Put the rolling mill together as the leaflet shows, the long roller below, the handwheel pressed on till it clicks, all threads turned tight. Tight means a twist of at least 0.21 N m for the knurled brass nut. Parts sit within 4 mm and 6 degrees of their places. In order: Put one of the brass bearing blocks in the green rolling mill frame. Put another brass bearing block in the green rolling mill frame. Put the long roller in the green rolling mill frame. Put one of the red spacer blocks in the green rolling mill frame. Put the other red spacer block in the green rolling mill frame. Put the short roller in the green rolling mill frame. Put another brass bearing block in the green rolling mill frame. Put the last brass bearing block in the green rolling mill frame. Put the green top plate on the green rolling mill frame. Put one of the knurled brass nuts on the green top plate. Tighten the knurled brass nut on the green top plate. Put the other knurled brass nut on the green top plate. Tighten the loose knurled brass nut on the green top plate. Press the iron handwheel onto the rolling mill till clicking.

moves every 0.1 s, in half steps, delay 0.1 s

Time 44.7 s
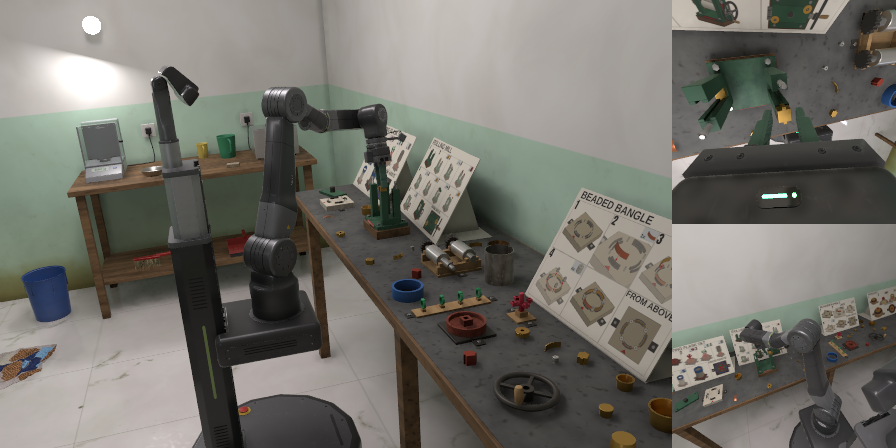C518 R525625726505598479524478405033e455545678

R498492499521498506500
R500492500526498506500
R501492498524500505500
R499494497518500503500
R498500499510500502500
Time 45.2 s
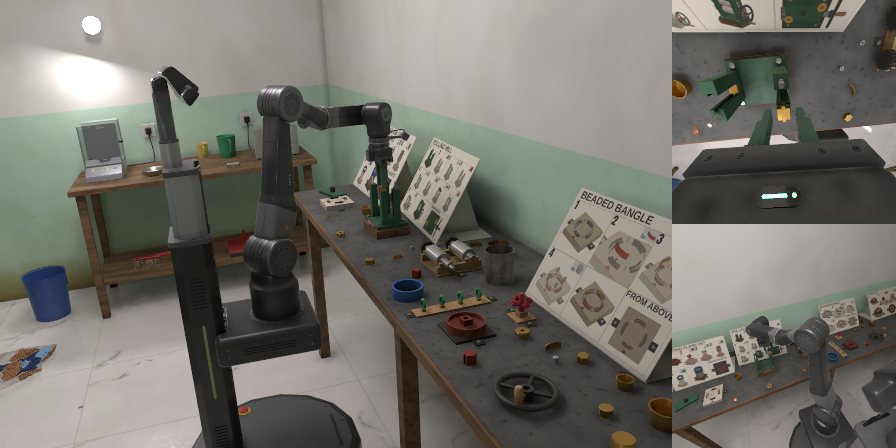C518 R525623726501600497525497403033e453544673

R498504499504500501500
R499508497
R499508497
hold
hold
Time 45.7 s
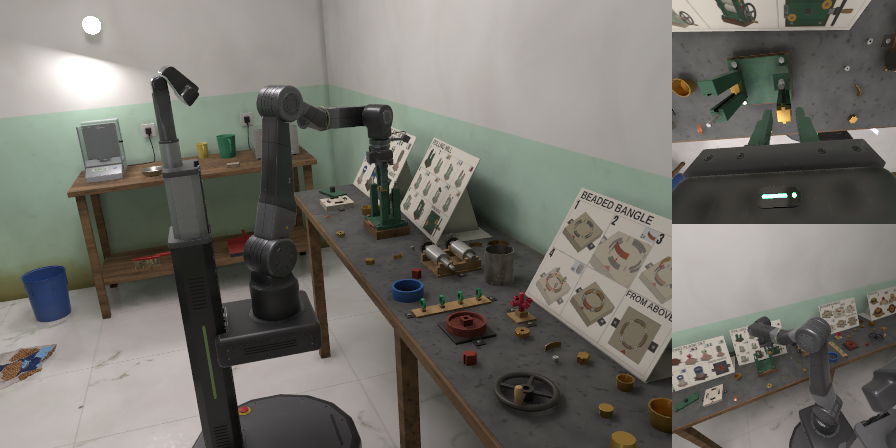C518 R524625726500600500526500403033e452543672

R500498500500500500467
hold
hold
R499500497
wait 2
R499496497
R499476497
